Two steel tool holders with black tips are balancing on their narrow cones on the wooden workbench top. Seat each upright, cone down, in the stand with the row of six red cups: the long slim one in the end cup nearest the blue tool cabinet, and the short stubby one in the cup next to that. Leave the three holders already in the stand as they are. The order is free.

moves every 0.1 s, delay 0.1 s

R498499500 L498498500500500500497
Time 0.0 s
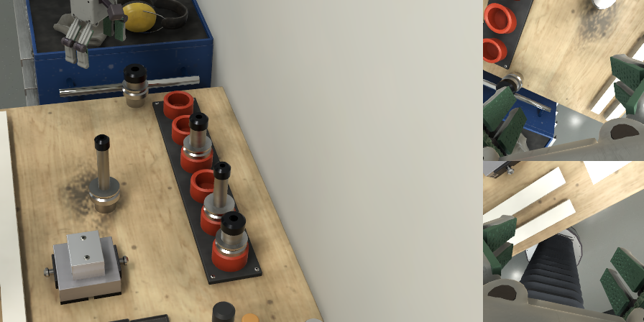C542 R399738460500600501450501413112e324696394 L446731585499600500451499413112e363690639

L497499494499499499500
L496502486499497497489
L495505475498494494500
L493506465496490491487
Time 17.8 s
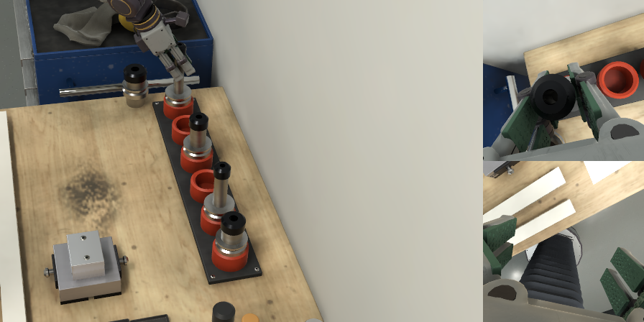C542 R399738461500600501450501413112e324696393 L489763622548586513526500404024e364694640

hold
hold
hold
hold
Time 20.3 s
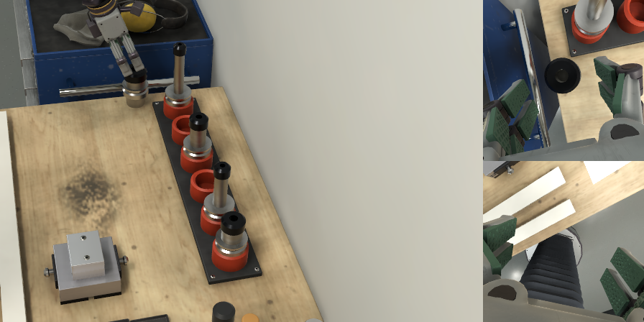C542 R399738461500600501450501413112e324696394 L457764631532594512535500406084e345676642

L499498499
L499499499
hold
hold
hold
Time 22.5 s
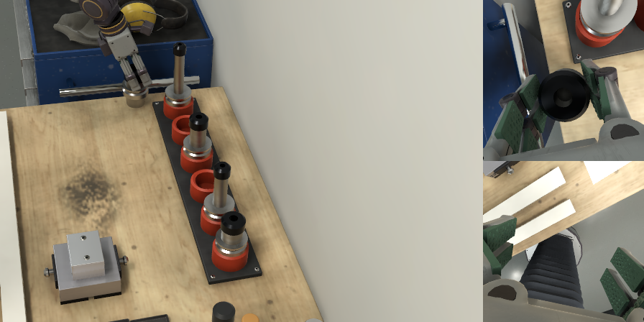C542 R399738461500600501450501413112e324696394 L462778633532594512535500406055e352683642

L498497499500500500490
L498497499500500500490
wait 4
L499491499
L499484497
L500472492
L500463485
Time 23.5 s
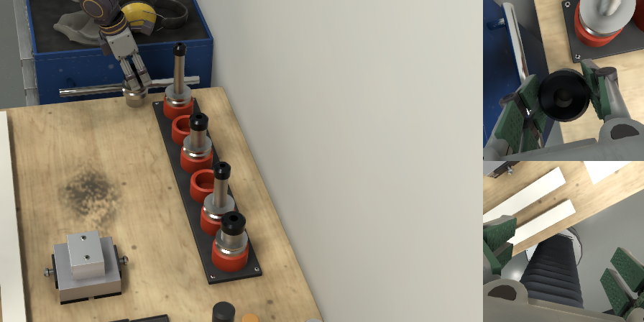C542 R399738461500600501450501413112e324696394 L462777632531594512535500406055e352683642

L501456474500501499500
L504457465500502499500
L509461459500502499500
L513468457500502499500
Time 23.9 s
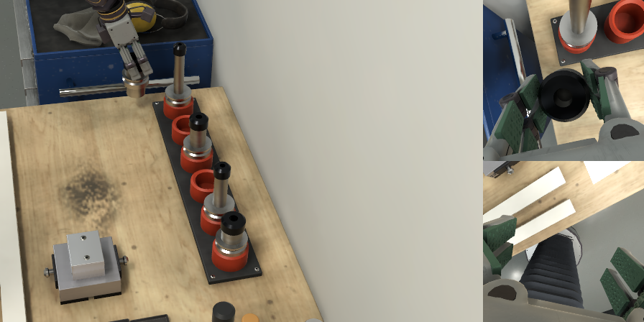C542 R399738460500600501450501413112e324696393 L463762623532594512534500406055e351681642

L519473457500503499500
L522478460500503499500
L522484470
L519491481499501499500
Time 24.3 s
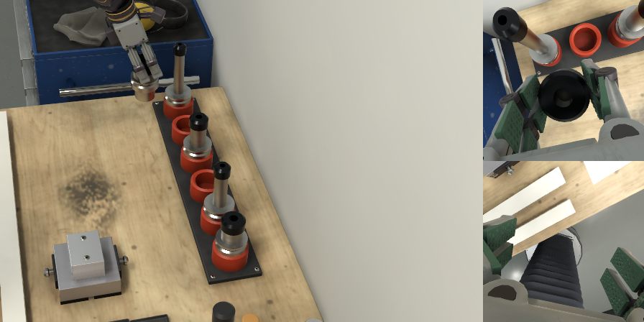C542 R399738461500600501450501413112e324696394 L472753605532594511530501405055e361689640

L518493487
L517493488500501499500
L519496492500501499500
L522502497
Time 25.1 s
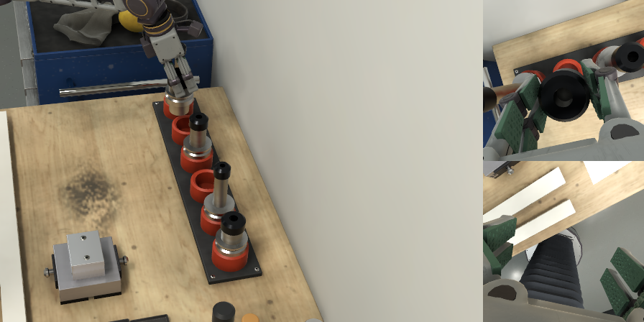C542 R399738461500600501450501413112e324696393 L492756598532594509527500404055e380721629

L504508503
L499503501
hold
L497494499
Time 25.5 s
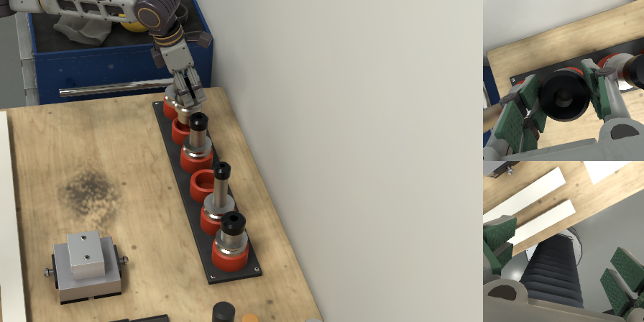C542 R399738461500600501450501413112e324696393 L495763599532594509526500404055e382725627

hold
hold
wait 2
L495493500
hold
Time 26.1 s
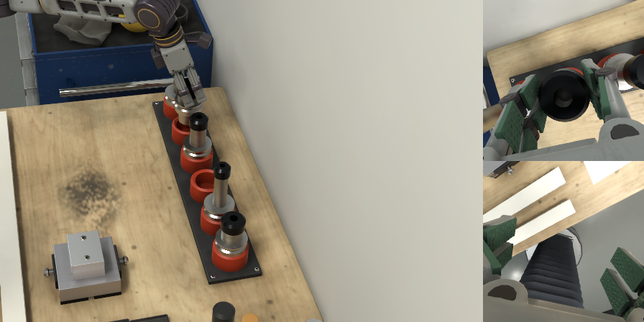C542 R399738461500600501450501413112e324696393 L495763599532594509526500404055e382725627

hold
hold
L498498499
L499502498
L498507498
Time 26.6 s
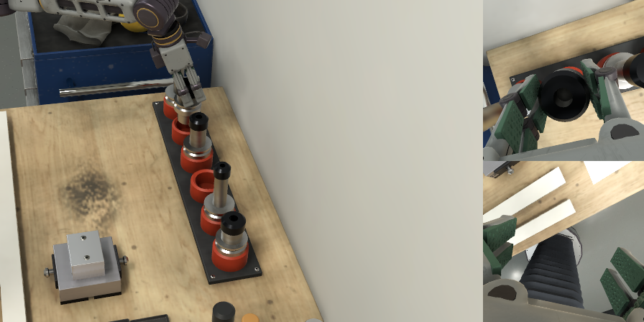C542 R399738461500600501450501413112e324696393 L495763599533594509526500404055e382725627

L497509498
L497510499
L497508499
L497508500
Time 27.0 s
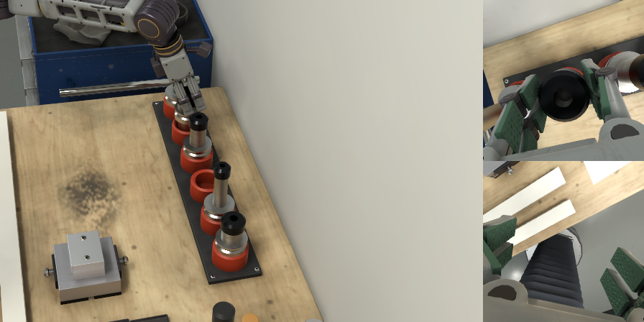C542 R399738461500600501450501413112e324696393 L496769599533594509526500404055e382726627

L497506499
L497503499
L497501499
L497498500
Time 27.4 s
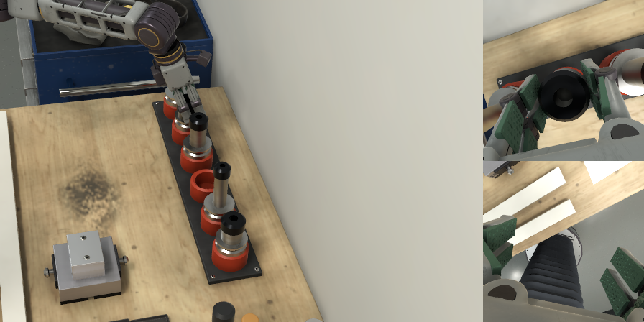C542 R399738461500600501450501413112e324696393 L496774599532594509526500404055e381727627

L496497500
hold
hold
L497495500
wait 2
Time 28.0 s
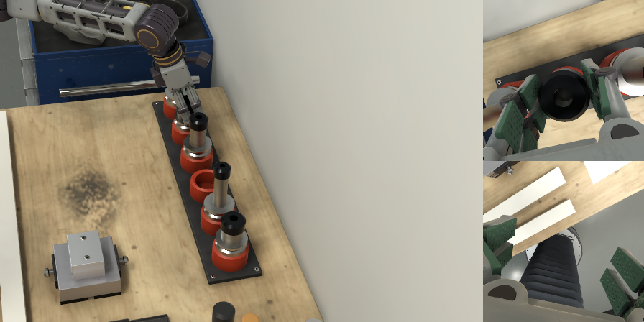C542 R399738461500600501450501413112e324696394 L496774599533594509526500404055e381727627

hold
L497494499
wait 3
L497494500500500500521
L498497500
hold
hold
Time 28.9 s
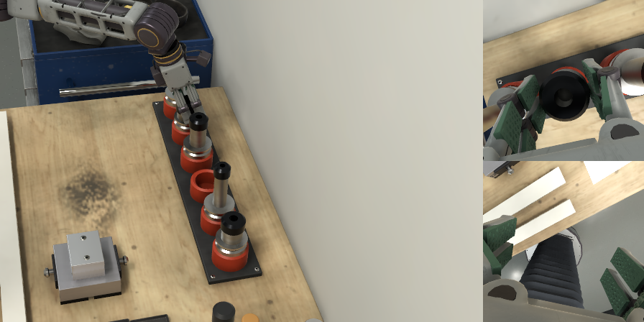C542 R399738460500600501450501413112e324696393 L496773599533594509526500404065e381727627

L498501500
L497497500
L494491499
L490479498
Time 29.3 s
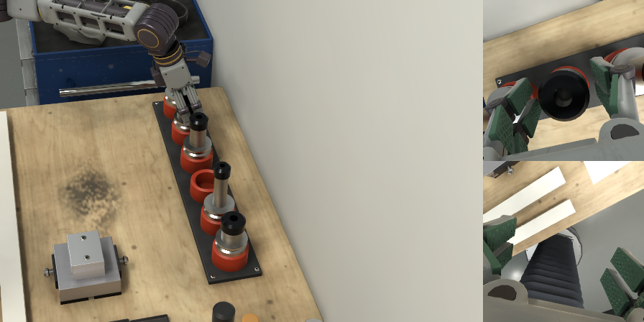C542 R399738461500600501450501413112e324696394 L495774599532594509526500404076e381727627

L486467497
L481461496
L473460493
L468464492500500500500
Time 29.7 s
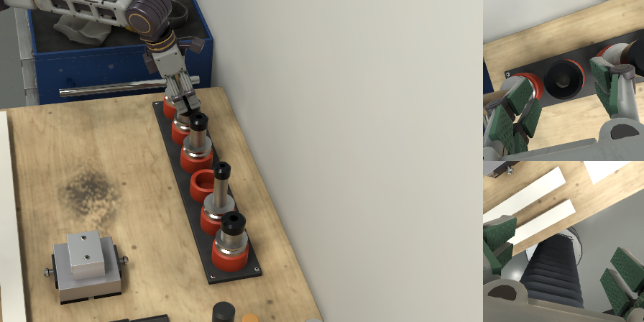C542 R399738460500600501450501413112e324696394 L491763597533594509526500404076e379721631

L464467490
L464472490500501500500e480457512
L466476491
L471482492
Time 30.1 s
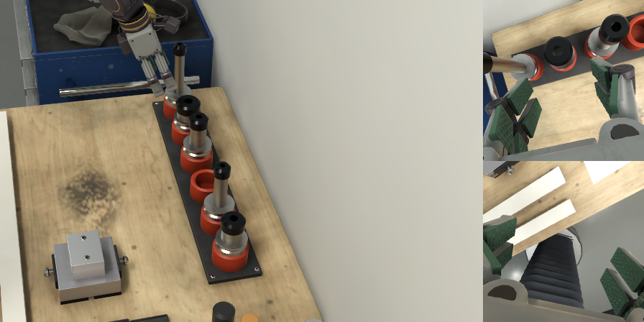C542 R399738461500600501450501413112e324696394 L477750593533594510526501403076e370701638

L478487494
L486492496
L493495499
hold
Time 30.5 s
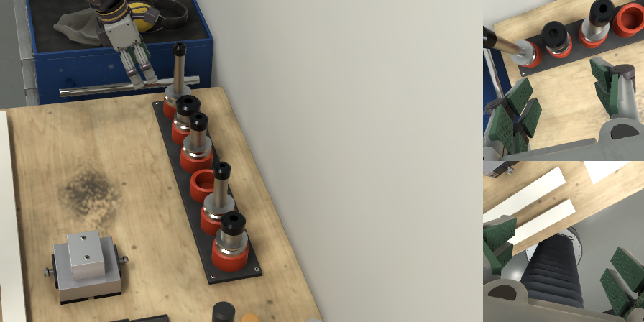C542 R399738460500600501450501413112e324696394 L468744591533594509526500403076e364692640

L498498500
hold
hold
hold
hold
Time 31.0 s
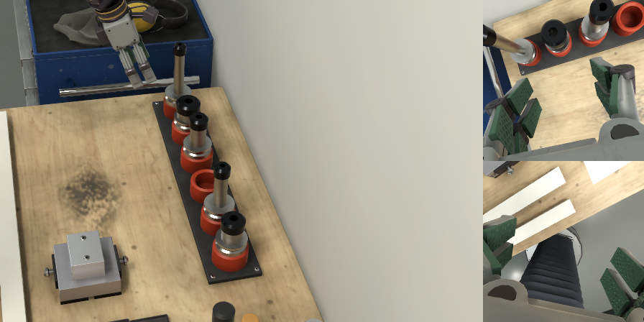C542 R399738461500600501450501413112e324696394 L468744591533594509526500403076e363691640

hold
hold
hold
L498499499
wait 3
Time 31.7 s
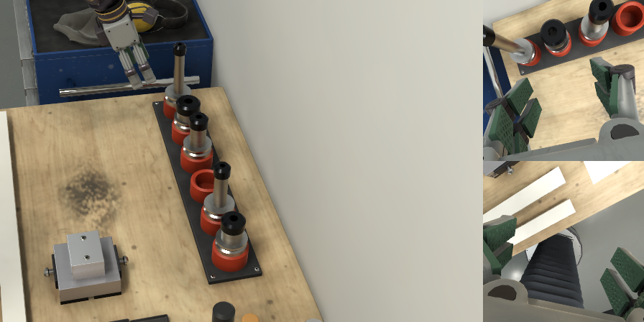C542 R399738460500600501450501413112e324696394 L468744591533594509526500403076e364692640

hold
hold
hold
hold
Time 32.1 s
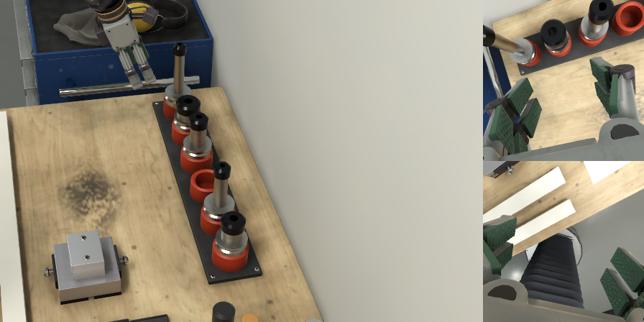C542 R399738460500600501450501413112e324696394 L468744591533594509526500403076e363692640

hold
hold
hold
hold
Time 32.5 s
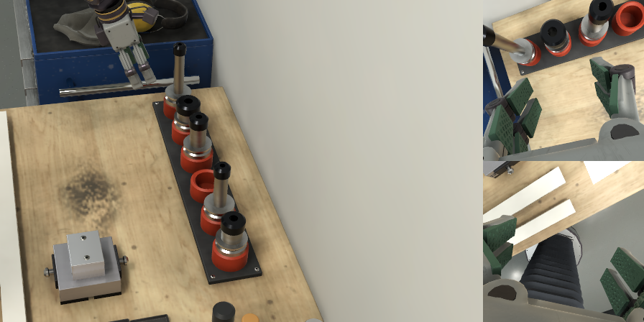C542 R399738460500600501450501413112e324696394 L468744591533594509526500403076e363692640

done
